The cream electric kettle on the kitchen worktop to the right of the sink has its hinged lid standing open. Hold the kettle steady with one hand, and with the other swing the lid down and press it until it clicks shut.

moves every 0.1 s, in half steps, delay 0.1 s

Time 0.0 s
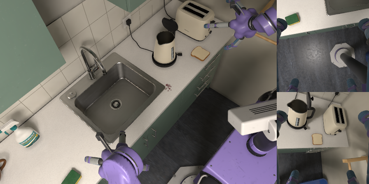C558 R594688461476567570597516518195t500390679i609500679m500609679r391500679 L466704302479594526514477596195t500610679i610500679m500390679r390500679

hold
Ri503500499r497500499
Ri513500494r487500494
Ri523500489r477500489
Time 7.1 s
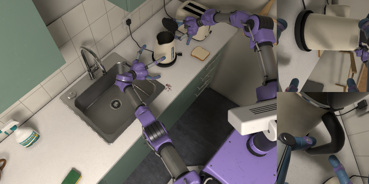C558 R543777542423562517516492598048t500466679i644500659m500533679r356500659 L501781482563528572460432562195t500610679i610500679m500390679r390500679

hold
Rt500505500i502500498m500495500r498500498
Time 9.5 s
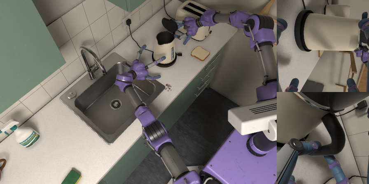C558 R542777541423562518517492598016t500482679i626500673m500518679r373500672 L501781482564528572460432562195t500610679i610500679m500390679r390500679

R470502449t500519488i496500502m500470480r502500501
R466506440t500516490i496500502m500467479r504500502
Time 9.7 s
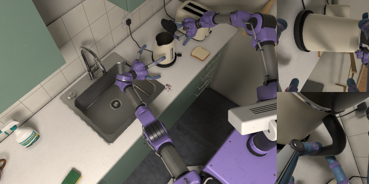C558 R541777538423561520518491598016t500485678i623500674m500521680r371500671 L501781482564528572460432562195t500610679i610500679m500390679r390500679

R464500444498500499500t500518488i496500502m501468480r505500503 L498500499
R470500449
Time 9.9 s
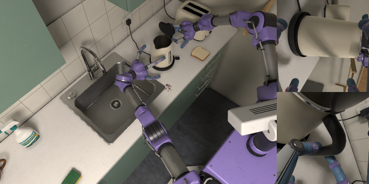C558 R536777532423562519517491598016t500483678i621500675m500519680r375500673 L500781482563528572460432562195t500610679i610500679m500390679r390500679

R470500449t500519488i497500501m500469481r504500502 L502500501
R469500448
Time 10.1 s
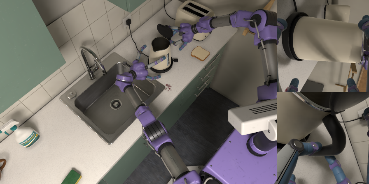C558 R533777526424562519518492598016t500484678i619500676m500520680r377500674 L501781482564528572460432562195t500610679i610500679m500390679r390500679

R471500454 Lt500489500i489500500m500511500r511500500
R478500466i498500501r502500501 Lt500488500i488500500m500512500r512500500
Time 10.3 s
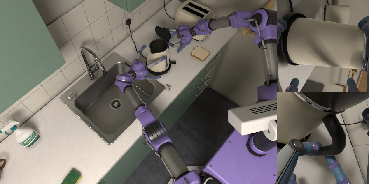C558 R531777522424562519518491598016t500484678i617500676m500520680r379500675 L501781482564528572460432562195t500609679i610500679m500391679r391500679

R488502479 Lt500492500i495500500m500505500r505500500
Lt500499501i497500501m500503501r503500501
